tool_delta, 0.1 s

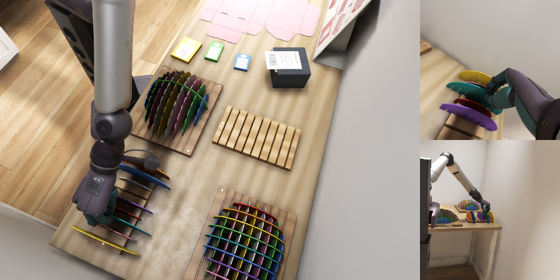R -225 665 129, -7 98 -16, -37 -18 -91, 0, tips 15 41 123, 24 53 125, 5 53 125, -10 40 59, -21 40 53. Base. Camera 754, 2 90 44, 100 -3 0

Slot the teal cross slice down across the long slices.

R500501492t501513495i499494498m500492496r500501498l500500499 B500500500
